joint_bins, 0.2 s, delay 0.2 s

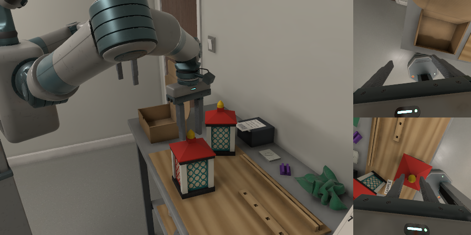R joints -5 115 -1 127 -73 70 133, 403 -470 210, 1 0 -100, -99 14 -1, 50. L joints 96 33 -82 112 -81 99 -100, 538 122 238, 0 0 -100, 0 -100 0, 128. Torso joints 701. Base. Camera -146 -1098 633, 57 72 -40, 77 -64 -5

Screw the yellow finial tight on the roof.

141 128 123 109 137 142 107 99 128 128 128 128 128 128 128 255 128 128 128 128
